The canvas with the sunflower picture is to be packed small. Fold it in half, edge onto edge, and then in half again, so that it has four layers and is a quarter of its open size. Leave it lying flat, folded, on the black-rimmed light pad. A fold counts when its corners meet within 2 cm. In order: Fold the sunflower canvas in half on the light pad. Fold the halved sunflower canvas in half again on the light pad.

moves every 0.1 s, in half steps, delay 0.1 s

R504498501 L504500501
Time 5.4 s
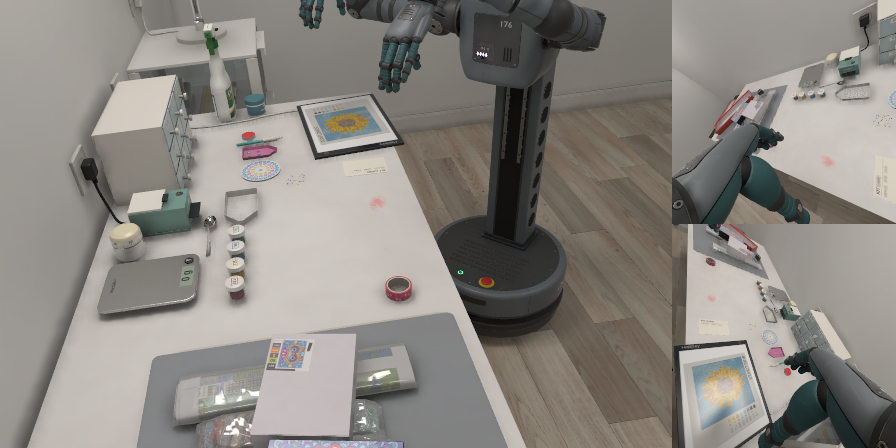C535 R488607643500600500438500421096t515488623i521606624m504606625r487607622l472604602e510615695 L525607534500600500562500579096t515512623i521394624m504394625r487393622l472396602e601588544

R504500501 L504498501
L504494501
Re503498503 L504490501e498492501
Re505496505 L502486501e498486501
Re505496505 L502484501e498484501
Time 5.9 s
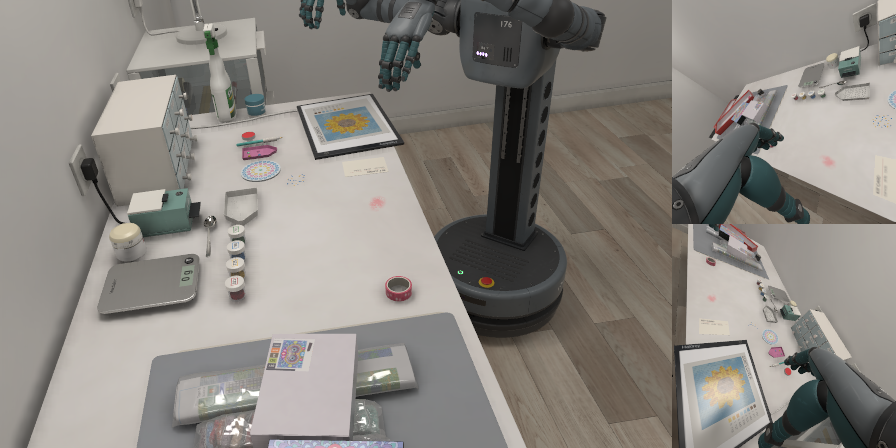C535 R488607643500600500438500421096t515488623i521606624m504606625r487607622l472604602e511614695 L525606534500600500562500579096t515512623i521394624m504394625r487393622l472396602e601588544

Re507496506 L504480501e498482501
Re508496508 L504476501e498478501
Re510494509 L504474499e498474501
Re512494510 L504470499e498470501
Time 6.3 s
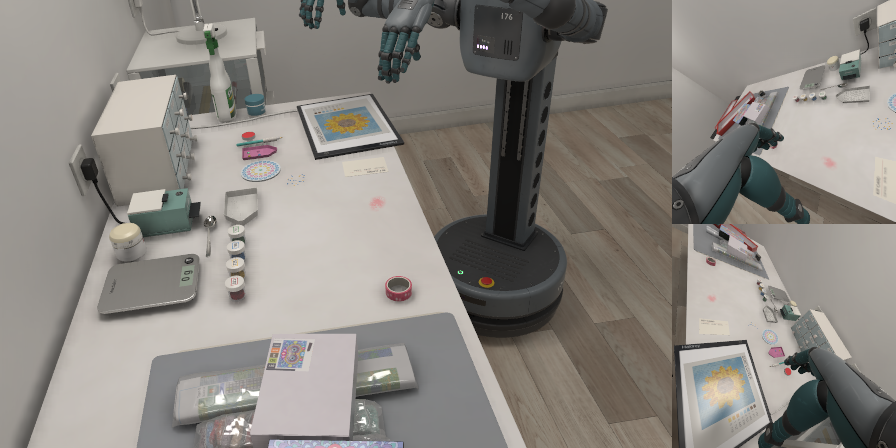C535 R488607643500600500438500421096t515488623i521606624m504606625r487607622l472604602e512613697 L525601534500600500562500579096t515512623i521394624m504394625r487393622l472396602e601583544

R502500501e514492510 L504466501e498468501
Re516492511 L504464501e496466501
Re516490511 L502462501e496464501
Re518488509 L502460501e498460501
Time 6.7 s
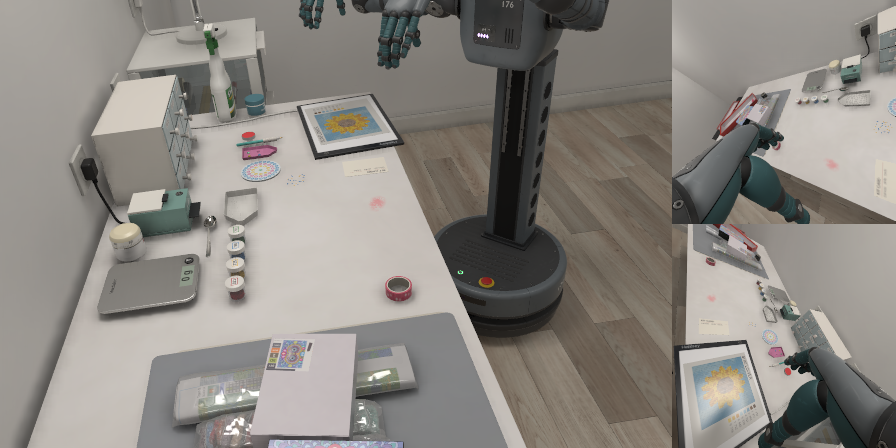C535 R488607643500600500438500421096t515488623i521606624m504606625r487607622l472604602e515612699 L525594534500600500562500579096t515512623i521394624m504394625r487393622l472396602e601576544

Re520488510 L504458501e498458501
Re522486510 L504456501e498458501
Re522484510 L504456501e497458503
Re521486508 L504456501e497458503
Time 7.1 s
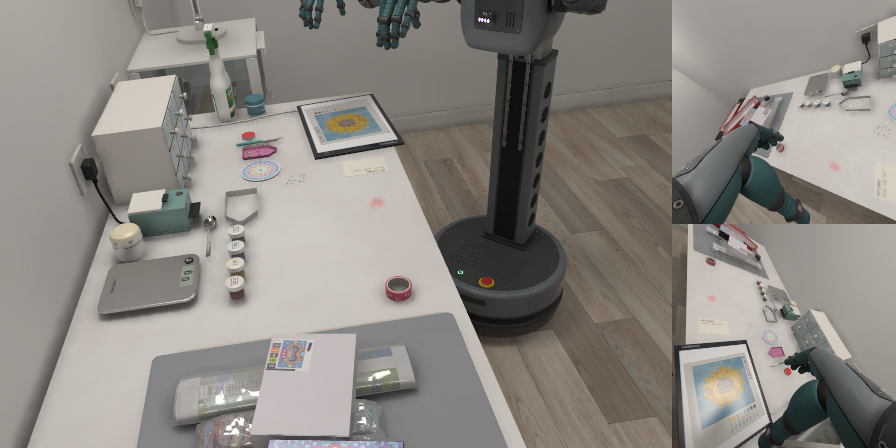C535 R488607643500600500438500421096t515488623i521606624m504606625r487607622l472604602e519609701 L525585534500600500562500579096t515512623i521394624m504394625r487393622l472396602e601566544

Re521484508 L504456499e497458503
Re523484508 L502456501e497460503
Re523482506 L502456501e495460503
Re523480506 L504458501e498458501
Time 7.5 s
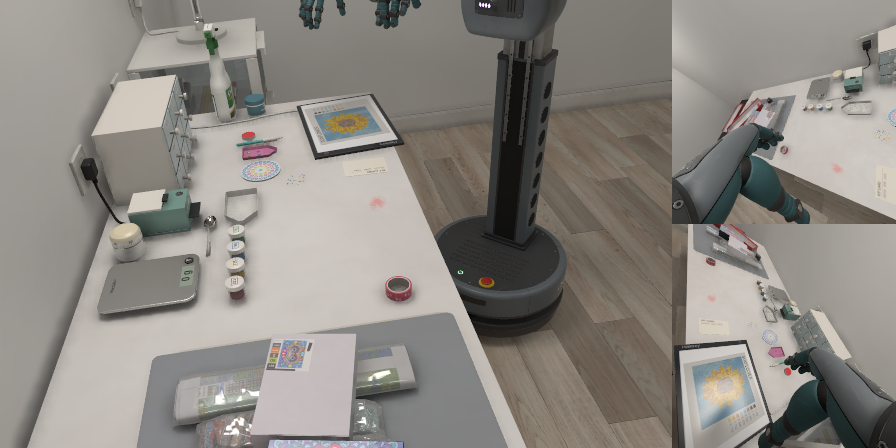C535 R488607643500600500438500421096t515488623i521606624m504606625r487607622l472604602e524605703 L525575534500600500562500579096t515512623i521394624m504394625r487393622l472396602e601557544

Re523480506 L504460501e498460501
Re524480505 L504460499e498462501
R504498499e524478505 L504464501e498462499
Re522478504 L504466501e498466499
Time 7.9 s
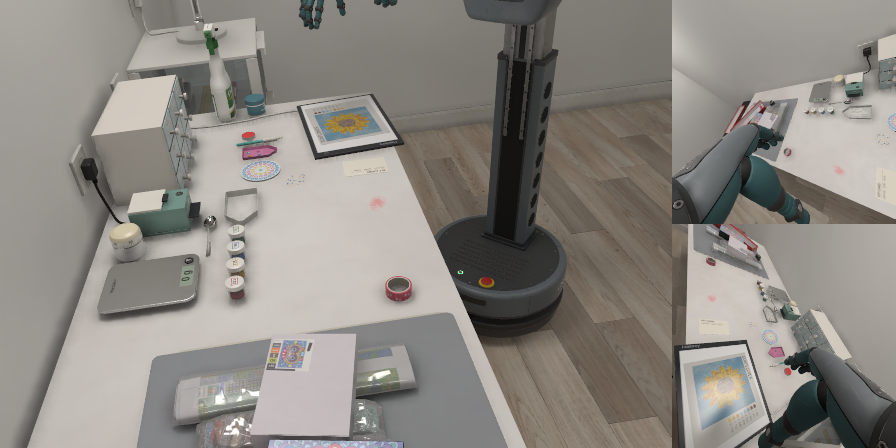C535 R488607643500600500438500421096t515488623i521606624m504606625r487607622l472604602e530601704 L525566534500600500562500579096t515512623i521394624m504394625r487393622l472396602e601547544

Re518480503 L504468499e498470501
Re514484502 L504472499e498474501
Re512484501 L504476501e497476503
Re510486503 L504478501e497480503
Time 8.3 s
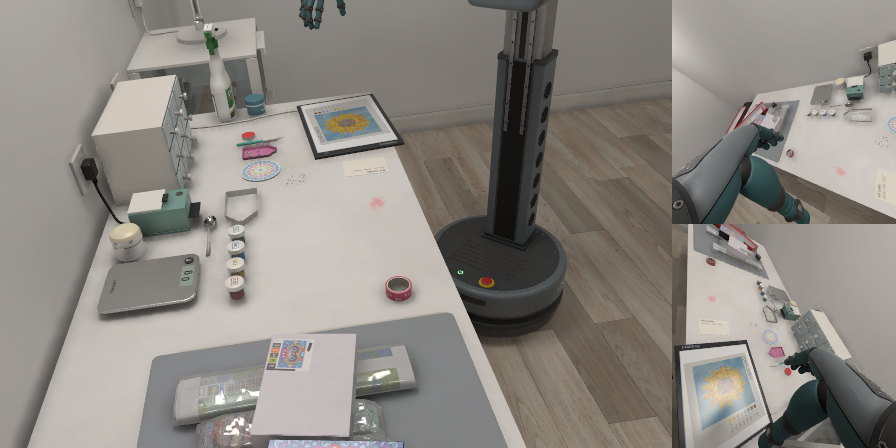C535 R488607643500600500438500421096t515488623i521606624m504606625r487607622l472604602e534597705 L525559534500600500562500579096t515512623i521394624m504394625r487393622l472396602e601540544

Re506488500 L504480501e497484503
R504496501 L504484501e499488502
L504490501e498492501
hold
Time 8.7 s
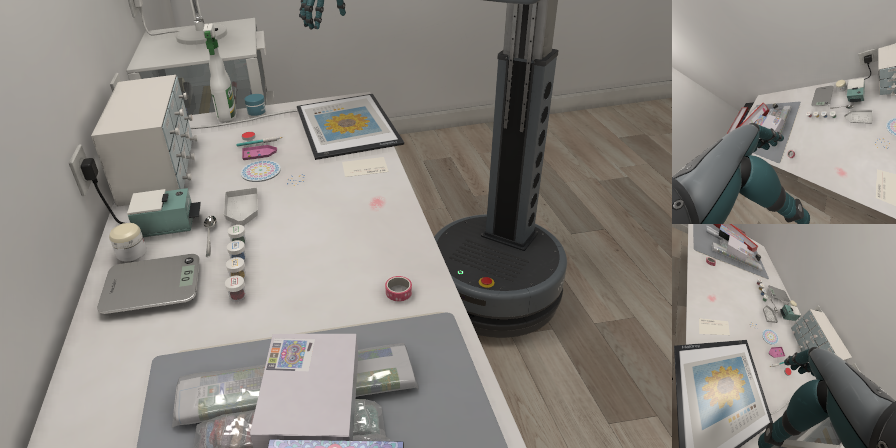C535 R488607643500600500438500421096t515488623i521606624m504606625r487607622l472604602e537595705 L525555534500600500562500579096t515512623i521394624m504394625r487393622l472396602e601536544

hold
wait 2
Rm500499500
Ri498500500m500485500r500492501l500499501
Ri496500500m500453485r500462496l502480507
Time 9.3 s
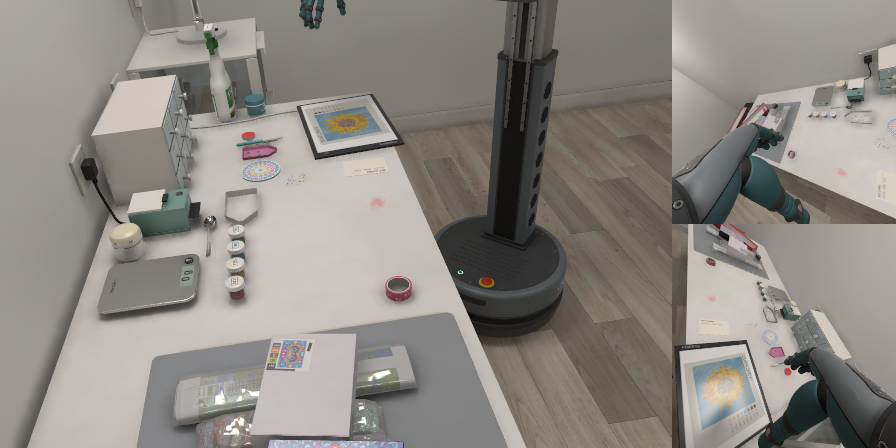C535 R488607643500600500438500421096t515488623i521606624m504606625r487607622l472604602e537594706 L525554534500600500562500579096t515512623i521394624m504394625r487393622l472396602e601536544

Ri495500500m501445465r502437471l505448498
Rm502458453r502446450l507437471
Ri498500500m502482464r502473451l505458452
Rr501495472l502486464
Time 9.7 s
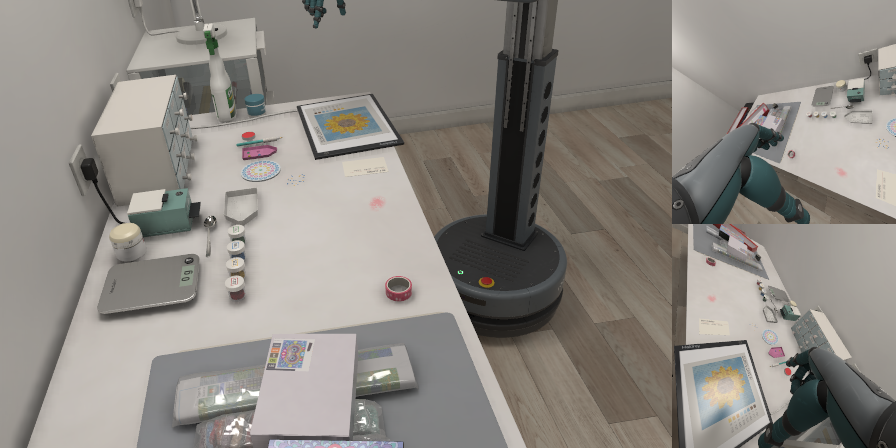C535 R488607643500600500438500421074t515488623i516605624m505549592r489545595l477552600e537594706 L525554534500600500562500579096t515512623i521394624m504394625r487393622l472396602e601536544

Rl500500482
Rr500501497l500501495
R502512494500502500500t500505501i500495501m500500499l501501496 L509508496
R503536482500508500500t500511501i500489501r500500499 L518526488
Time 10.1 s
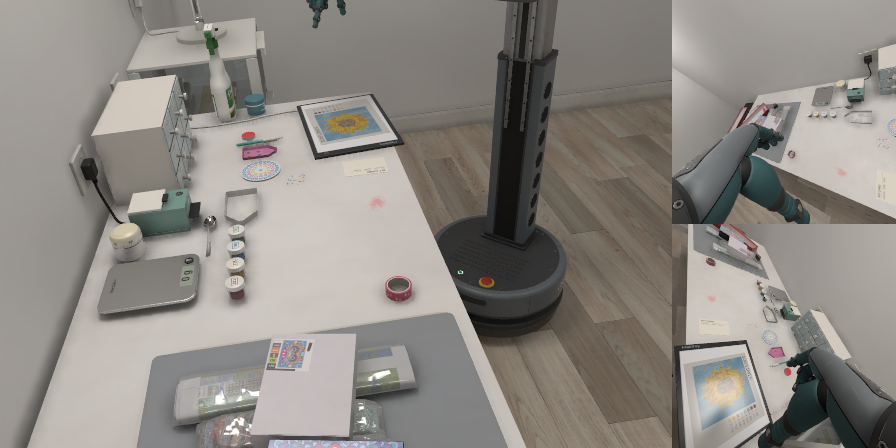C535 R488607643500600500438500421072t515488623i516605624m506544575r490540567l478538561e537594706 L525554534500600500562500579096t515512623i521394624m504394625r487393622l472396602e601536544

R506558472499514502500t500512501i500489501 L526544480
R505568468499518502500t500513500i500488500 L531552478
R503574468499518502500t500512500i500494500 L536558477
R502578469499520502500t500506500i500494500 L536562475
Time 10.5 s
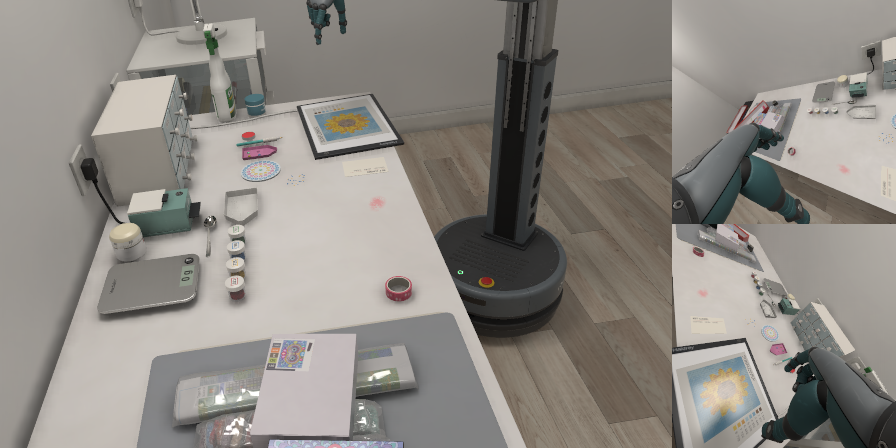C535 R488619637500600500431500428052t515501624i516592625m506544574r490540566l479539560e540597705 L530563530500600500562500579096t515512623i521394624m504394625r487393622l472396602e606542538

R503578474499522502500t500504500i500495500 L539566473
R503578476499522502500t500512500i500486500m500500498r500501498l500500498 L539566473e546538476
R502576478499522502500t500503500i500497500m500499500r500500501l500499500 L539566473e547532480
R503572482499522502500t500499500m500500501r500500501l500500501 L539566473e544536483
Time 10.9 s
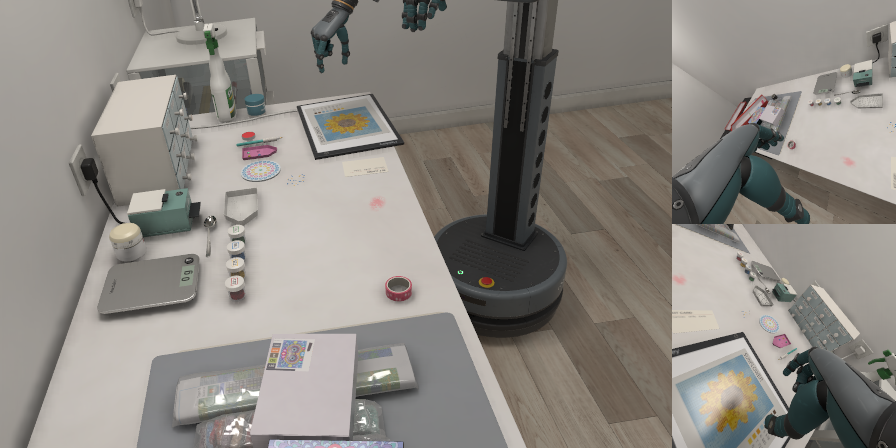C535 R488637631499600500420500439038t515510624i516583625m506544574r490540565l479539559e542603702 L537578524500600500562500579096t515512623i521394624m504394625r487393622l472396602e616551532

R504566487499520502500m500500501l500500501 L537564473
R503560490499518502500 L534558474
R504554495499516502500 L531554478
R502546499500516500500 L528546481
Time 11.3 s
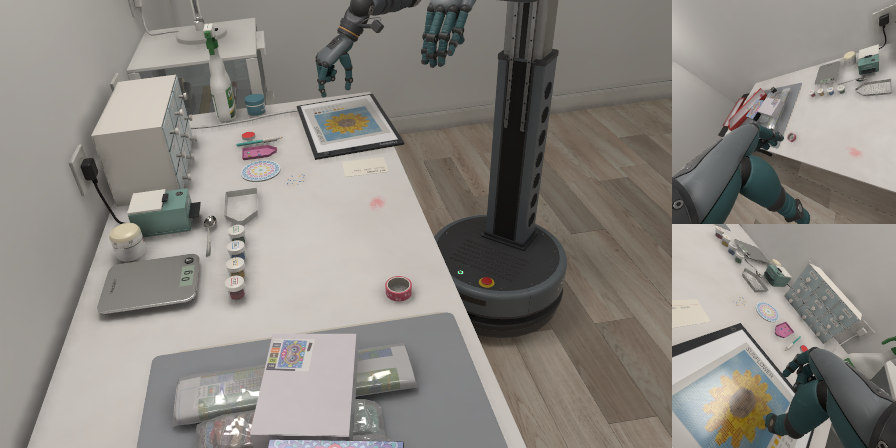C535 R488652627499600500412499453039t515510624i516583625m506543574r490540566l479539560e547611696 L545592518500600500562500579096t515512623i521394624m504394625r487393622l472396602e626559529

R502530501500512500500 L520532487
R502512501 L509514496
hold
hold
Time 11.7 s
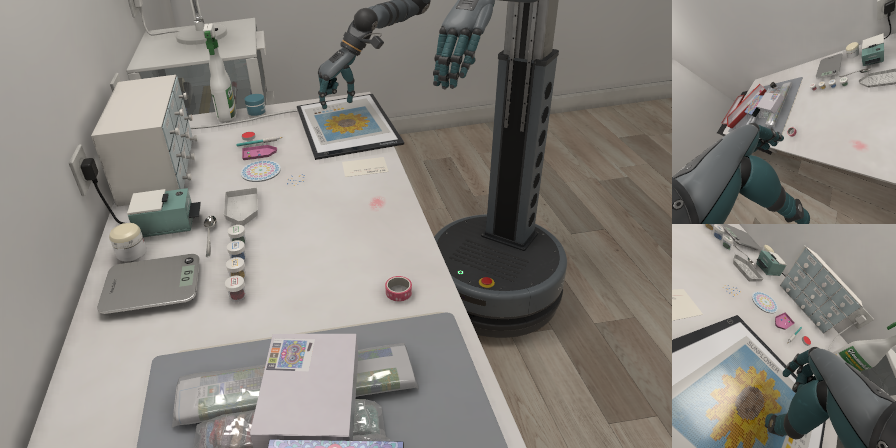C535 R489659627499600500408499460039t515509624i516583625m506543574r490540566l478539560e551615692 L549599515500600500562500579096t515512623i521394624m504394625r487393622l472396602e631563528

hold
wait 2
R503498503 L504498501
hold
L504498501
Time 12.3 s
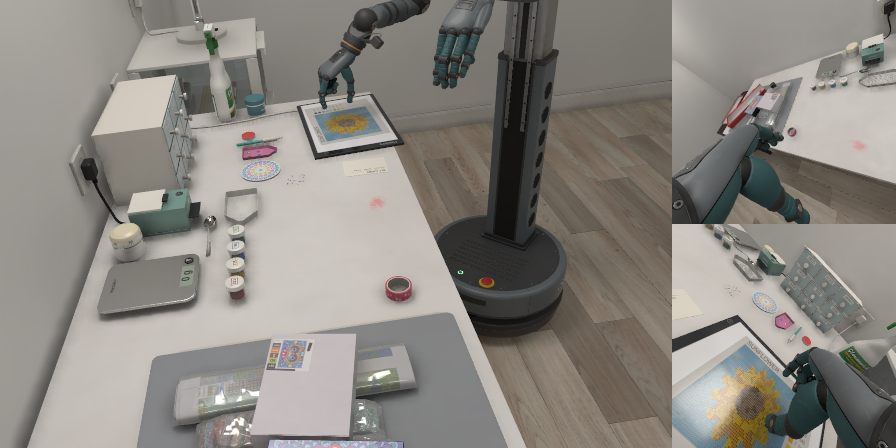C535 R489659627499600500408499460039t515509624i516583625m506543574r490540566l478539560e551615692 L549599515500600500562500579096t515512623i521394624m504394625r487393622l472396602e631563528

R502498501
hold
R502502501
R504528501
R504552501
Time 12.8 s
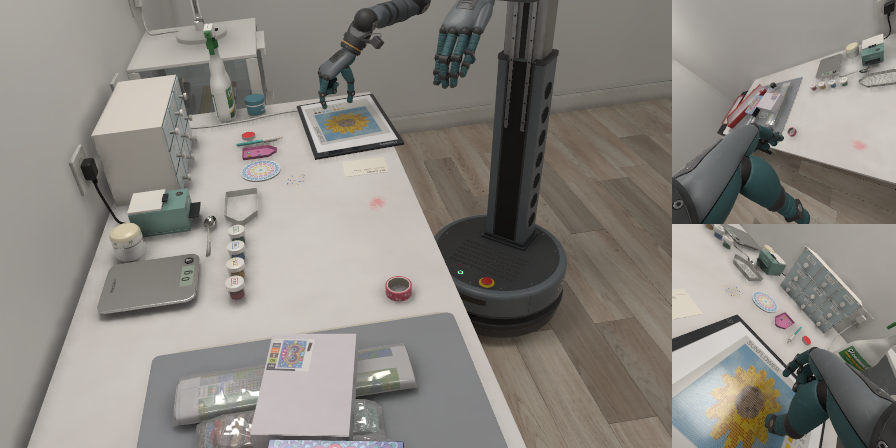C535 R489660627498600500408498460039t515509624i516583625m506543574r490540566l478539560e551615692 L549599515500600500562500579096t515512623i521394624m504394625r487393622l472396602e631563528

R504544501
R502526501
R502520501
R502518501
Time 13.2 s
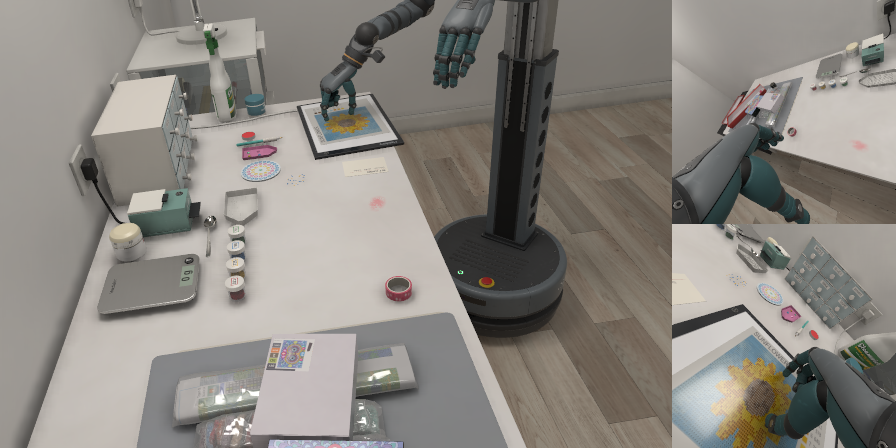C535 R489669627499600500408499460039t515509624i516583625m506543574r490540566l478539560e553616691 L549599515500600500562500579096t515512623i521394624m504394625r487393622l472396602e631563528

R502510501
hold
Ri499501500
hold
R504502501
R515502500499502502500
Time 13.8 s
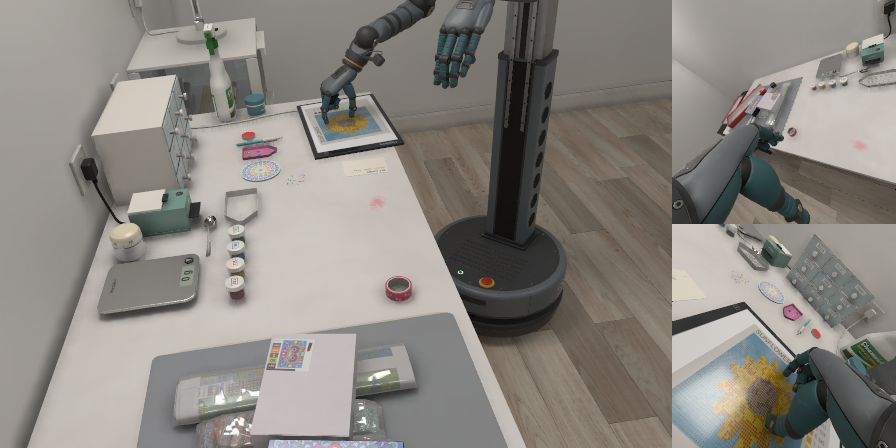C535 R489671627499600500408499460040t515509624i515584625m506543574r490540566l478539560e554617690 L549599515500600500562500579096t515512623i521394624m504394625r487393622l472396602e631563528

R530502498
R541502495500504500500t501500500
R543502495
R541502495500504500500
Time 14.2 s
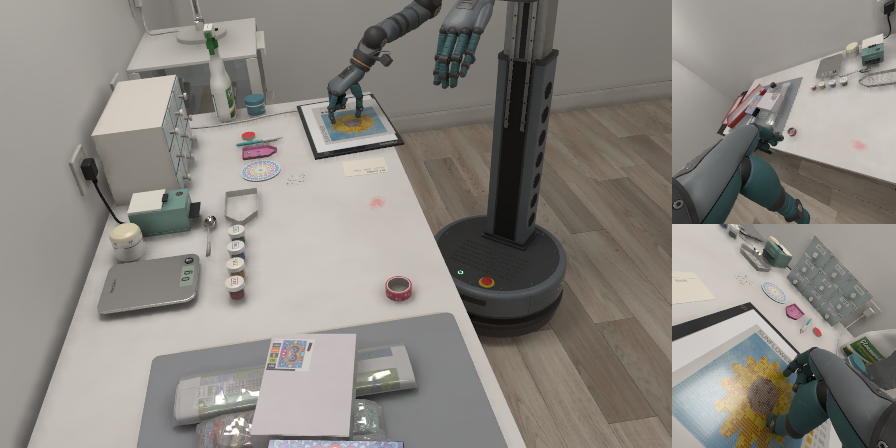C535 R495671626498600500408498462038t514510624i515584625m506543574r490540566l478539560e558618690 L549599515500600500562500579096t515512623i521394624m504394625r487393622l472396602e631563528

R535502495500504500500
R523496498
R510490503t501498500
R501476502
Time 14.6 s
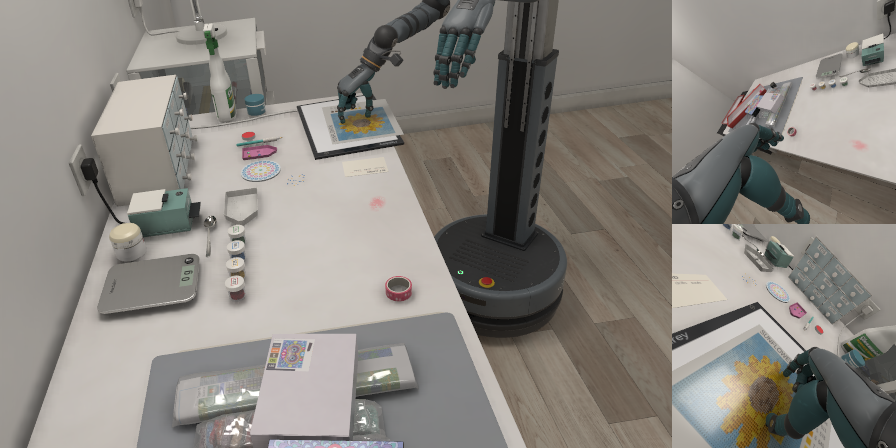C535 R501670625498600500407499463039t515510624i515584625m506543574r490540566l478539560e564618689 L549599515500600500562500579096t515512623i521394624m504394625r487393622l472396602e631563528

R499470502t500499500e485494510
R502478501e464486523
Re448476531
Re441468531
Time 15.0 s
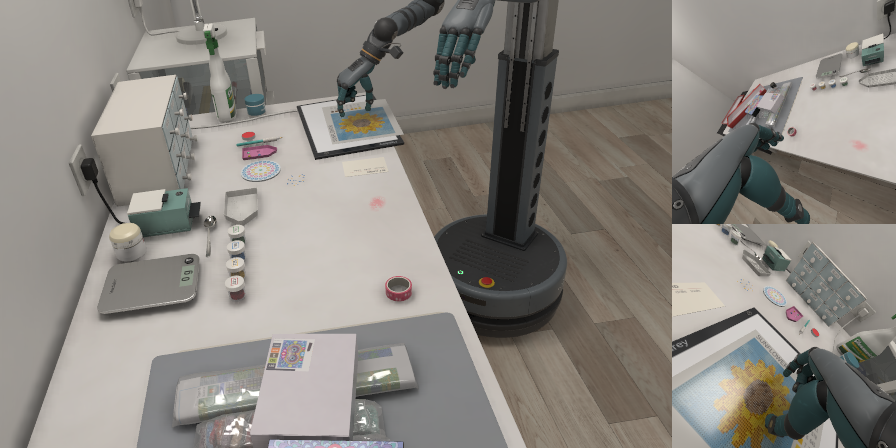C535 R500665625498600500407498463040t515509624i515584625m506543574r490540566l478539560e561616692 L549599515500600500562500579096t515512623i521394624m504394625r487393622l472396602e631563528

Re438466528
Re435464524
Re437462518
Re437462511
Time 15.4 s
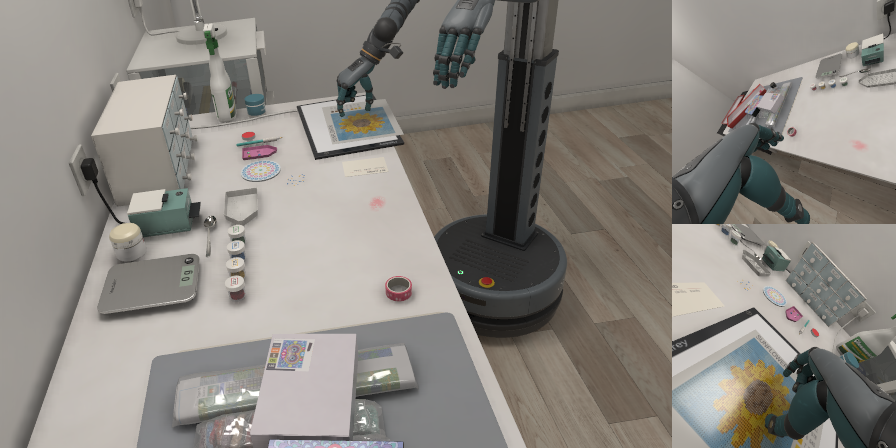C535 R500665625498600500407498463040t515509624i515584625m506543574r490540566l478539560e547609698 L549599515500600500562500579096t515512623i521394624m504394625r487393622l472396602e631563528

Re438462506
Re439460502
Re441460496
R502500501e442462492
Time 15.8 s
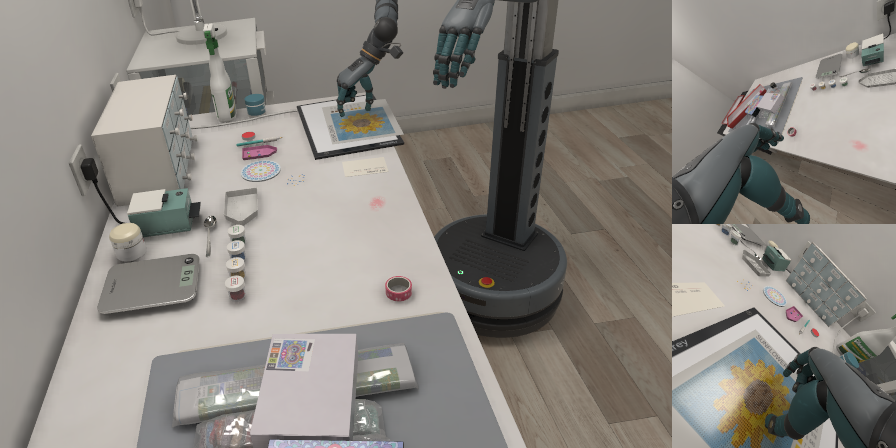C535 R500666625498600500407498463040t515509624i515584625m506543574r490540566l478539560e534600700 L549599515500600500562500579096t515512623i521394624m504394625r487393622l472396602e631563528

Re447464487
Re452464485
R511498505495502505500t500505500i500495500e473474492
R532496511484506514500t500511500i500489500e513496514
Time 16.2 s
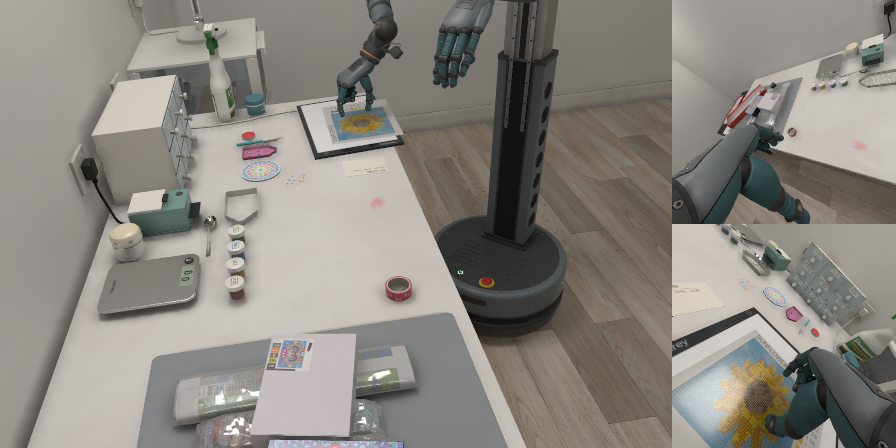C535 R500666625497600499407497464040t515509624i515584625m506543574r490540566l478539560e522591697 L549599515500600500562500579096t515512623i521394624m504394625r487393622l472396602e631563528

R550494514476510520500t500512500i500488500e544516527
R554494515473510522500t500510500i500489500e562526530
R552494514473510524500t500508500i500495500e569528528
R550496514473510524500t500502500i500496500e563524520
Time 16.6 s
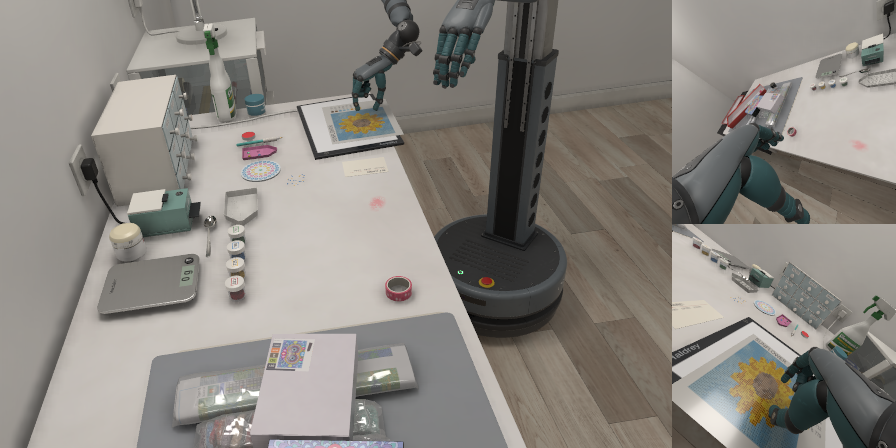C535 R510665628483597482406478472020t515521624i515571625m506543574r490540566l478539560e530593702 L549599515500600500562500579096t515512623i521394624m504394625r487393622l472396602e631563528

R551496512473510524500t500502500e563524513
R551496512473510524500t500503499i501494499r500500499e566524510
R550496514473510524500t500501500i500499500r500500499
R550496514473510524500t500504499i500495499
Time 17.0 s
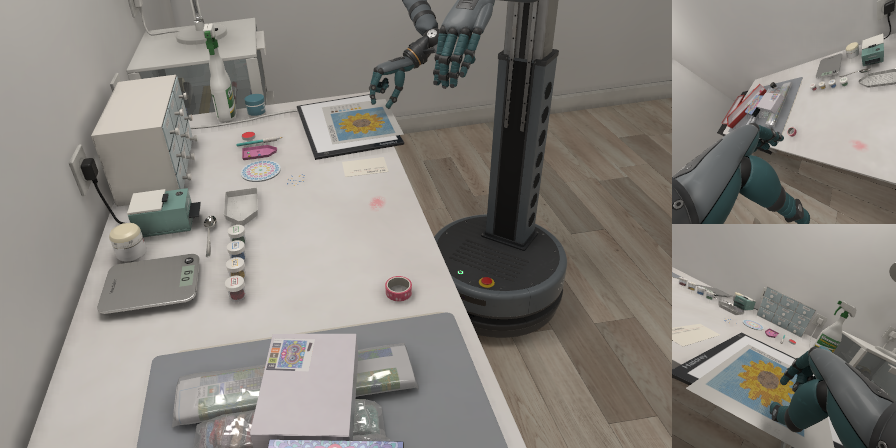C535 R520663630464587465410458487015t515525624i515567625m506543574r490540566l478539560e544598706 L549599515500600500562500579096t515512623i521394624m504394625r487393622l472396602e631563528

R545500510477506525500t501510498i501490498m500500497r500500498l501500498
R529510506487502525500t500500501i500501500m500500501r500500501l501500500
R516518502493500525500m500500501r500500501
R510520501495500526500t499494501l500500501
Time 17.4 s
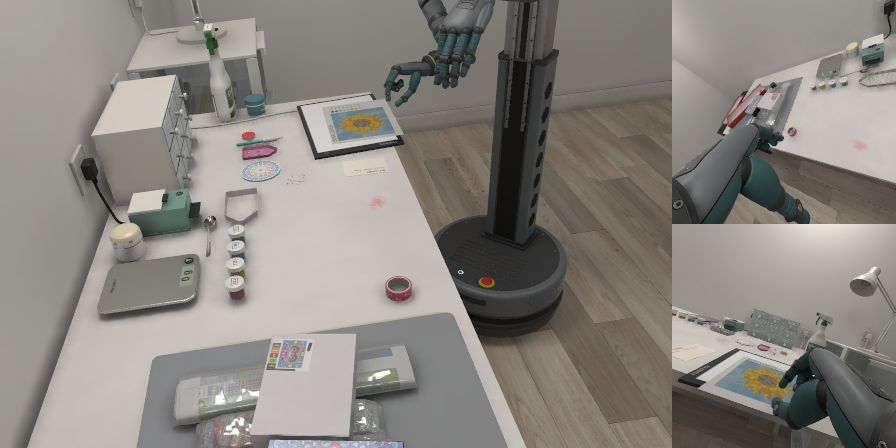C535 R528664632448573455420441497009t516529624i516563624m506543573r490540565l479539559e557603705 L549599515500600500562500579096t515512623i521394624m504394625r487393622l472396602e631563528

R512520501495500526500
R513520504495500526500
R512526503495500526500
R508540502496500530500
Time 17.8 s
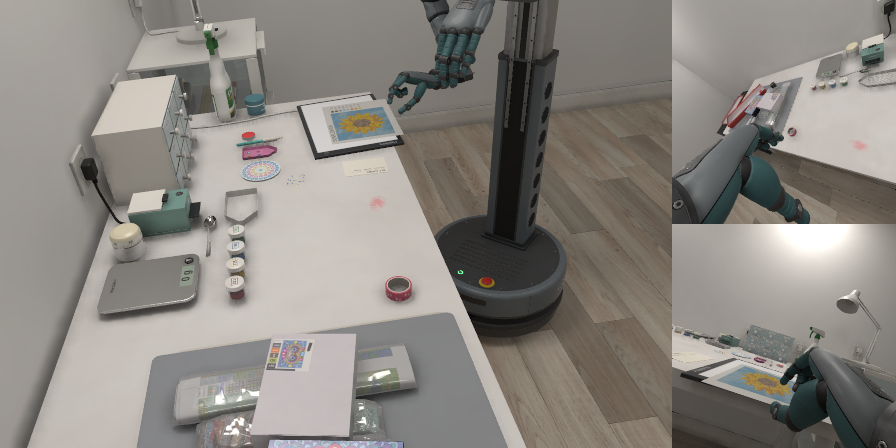C535 R530668633435559452433426500015t515525624i515567625m506543574r490540566l479539560e562611699 L549599515500600500562500579096t515512623i521394624m504394625r487393622l472396602e631563528

R504542501496500528500
R502522501498500514500
R501506502
hold
